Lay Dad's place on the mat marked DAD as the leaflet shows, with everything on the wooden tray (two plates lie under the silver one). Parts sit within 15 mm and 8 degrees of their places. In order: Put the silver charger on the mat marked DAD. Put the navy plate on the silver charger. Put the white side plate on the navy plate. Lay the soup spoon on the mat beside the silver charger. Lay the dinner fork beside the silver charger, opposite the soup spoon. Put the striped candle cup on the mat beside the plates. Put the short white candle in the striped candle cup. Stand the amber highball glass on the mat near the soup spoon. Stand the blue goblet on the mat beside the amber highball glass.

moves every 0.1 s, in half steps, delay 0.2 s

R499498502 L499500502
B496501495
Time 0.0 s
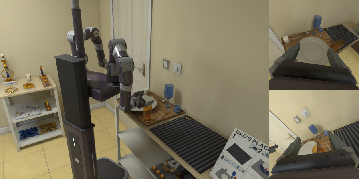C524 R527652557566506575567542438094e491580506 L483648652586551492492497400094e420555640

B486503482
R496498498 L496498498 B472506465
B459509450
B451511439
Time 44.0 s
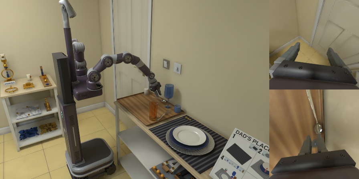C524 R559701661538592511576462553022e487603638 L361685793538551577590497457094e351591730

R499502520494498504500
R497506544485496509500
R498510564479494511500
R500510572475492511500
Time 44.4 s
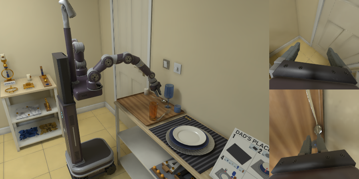C524 R559702665535594508576467556022e487605642 L361685793538551577590497457094e351591730

R500506562479494509500
R499504544486496507500
R499502522492498504500
R498500506
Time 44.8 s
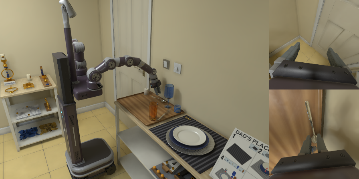C524 R559703678528596495576482563022e489616653 L361685794538551577590497457094e351591730

hold
hold
hold
R498520500500502500508
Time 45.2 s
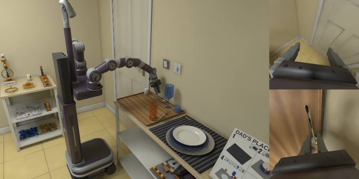C524 R559704679527596493576483563022e489617654 L361685793538551577590497457094e351591730

R496542500500506500500
R500558500
R506560498
R506550496
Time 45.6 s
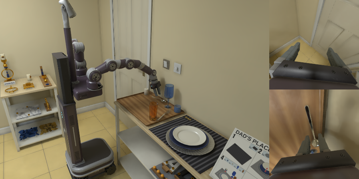C524 R559711679527596492577483561030e490623655 L361685794538551577590497457094e351591730

R504534496
R502516498
hold
hold
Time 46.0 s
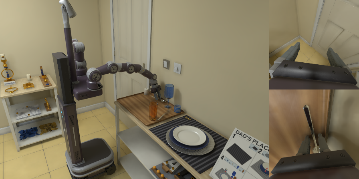C524 R560719679527596492577483561030e491630655 L361685793538551577590497457094e351591730

hold
R500502498
R498500498502500500470
hold
hold
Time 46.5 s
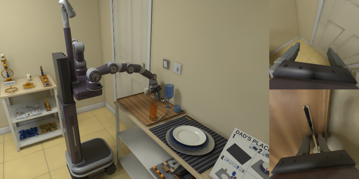C524 R560719679527596493577483561022e491630655 L361685794538551577590497457094e351591730

R500498498
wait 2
R498476498
R496454498500498500500
R490430493500492500500
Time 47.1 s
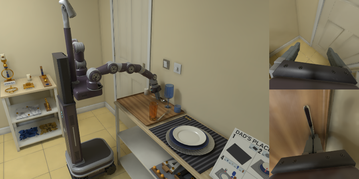C524 R560718679527596493577483561007e491629654 L361685794538551577590497457094e351591730

R477420487500484500500
R457414475498468500500
R434418464498452500500
R414422455500440502500
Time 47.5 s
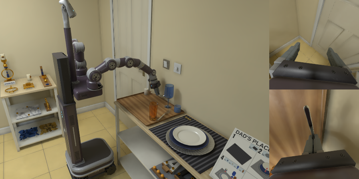C524 R556702676529596497569482570007e487610651 L361685794538551577590497457094e351591730

R405428448500432504500
R403432446498430504500
R407436448498432502500
R416444455498440502500
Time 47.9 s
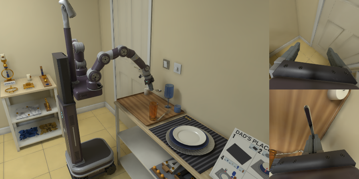C524 R537687667527596510529482594007e474585640 L361685793538551577590497457094e351591730

R428454464498450502500
R447466473500462502500
R465476480500474502500
R483486489500486502500
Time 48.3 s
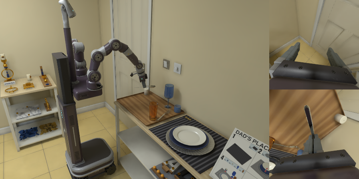C524 R523677659522596518493483598007e462574632 L361685793538551577590497457094e351591730

hold
hold
hold
B500499500
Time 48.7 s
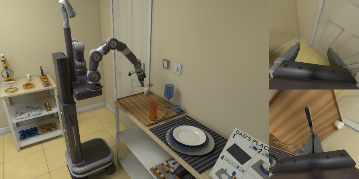C524 R520675658520596520488483598007e460573631 L361685793538551577590497457094e351591730

B500495500
B499489500
B498482500
B498476500
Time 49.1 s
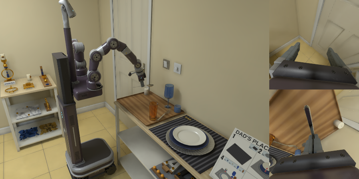C524 R521675656520596519488483598007e461573629 L362685792538551577590497457094e352591728

B498470501
B497465501
B496460501
B496455500
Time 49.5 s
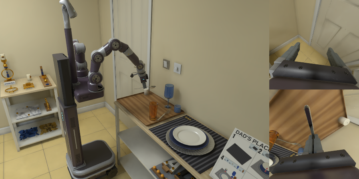C524 R527675646520596520488483598007e467573618 L367685781538551577590497457094e357591717

B496450500
B495446501
B495442501
B495438501
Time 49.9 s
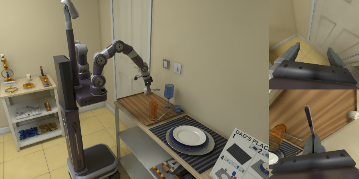C524 R536675627520596520487483598007e476573600 L377685763538551577590497458094e367591699

B495435501
B494431501
B494429500
B494426501
